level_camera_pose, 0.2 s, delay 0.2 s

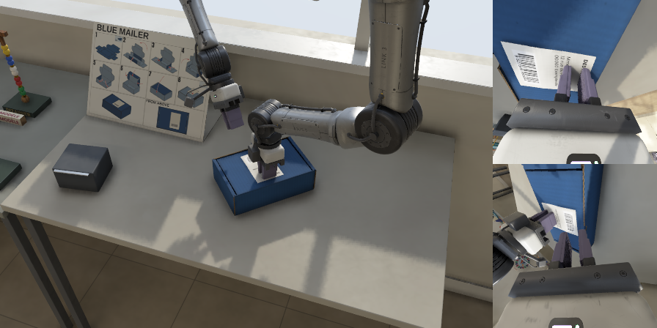R -48 846 1056, 30 81 -51, -40 59 71, 15. L 39 910 936, 1 100 0, 39 -1 -92, 15. Base. Camera 1778, -1 69 73, 100 2 0
R488711514530581449460559571015 L510728484501600500539499408015 B500500500

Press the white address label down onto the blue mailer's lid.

R479704515517594470454535582030 L510729484501600500539500408015
